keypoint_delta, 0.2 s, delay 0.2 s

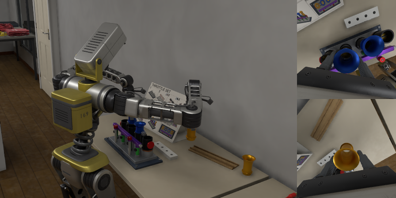R 235 683 1585, 1 100 -1, 9 -1 -100, 66. L -76 733 1825, 17 99 -1, -7 0 -100, 65. Base. Camera 931, 1 33 95, 100 -2 0

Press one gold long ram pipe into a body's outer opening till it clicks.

R500500500500500491499500511 L502508499500500508502500488 B500500500
